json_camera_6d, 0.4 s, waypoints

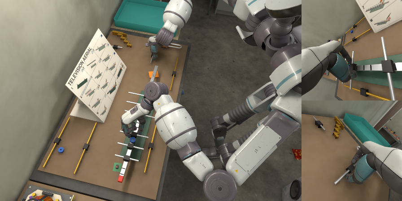R 17 -304 1580, -4 59 80, -24 -79 57, 30, tips 21 23 153, 22 92 155, 9 54 93. L -80 157 1144, 6 83 56, 96 -21 20, 15, tips 23 -33 153, 24 -80 154, 9 -56 78. Base. Camera 1119, 5 -59 -80
{"right": {"position": [0.017, -0.304, 1.580], "rotation": [-0.969, 0.170, -0.179, -0.243, -0.788, 0.566], "gripper": 0.030, "thumb": [0.021, 0.023, 0.153], "index": [0.022, 0.092, 0.155], "middle": [0.009, 0.054, 0.093]}, "left": {"position": [-0.080, 0.157, 1.144], "rotation": [-0.283, -0.526, 0.802, 0.957, -0.206, 0.203], "gripper": 0.015, "thumb": [0.023, -0.033, 0.153], "index": [0.024, -0.080, 0.154], "middle": [0.009, -0.056, 0.078]}, "base": [0.000, 0.000, 0.000]}

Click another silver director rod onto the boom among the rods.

{"right": {"position": [0.018, -0.303, 1.581], "rotation": [-0.997, 0.020, -0.072, -0.059, -0.805, 0.590], "gripper": 0.022, "thumb": [0.021, 0.027, 0.153], "index": [0.022, 0.085, 0.155], "middle": [0.009, 0.054, 0.093]}, "left": {"position": [-0.081, 0.167, 1.157], "rotation": [-0.284, -0.526, 0.802, 0.957, -0.206, 0.204], "gripper": 0.000, "thumb": [0.028, -0.072, 0.137], "index": [0.030, -0.041, 0.137], "middle": [0.009, -0.056, 0.078]}, "base": [0.000, 0.000, 0.000]}
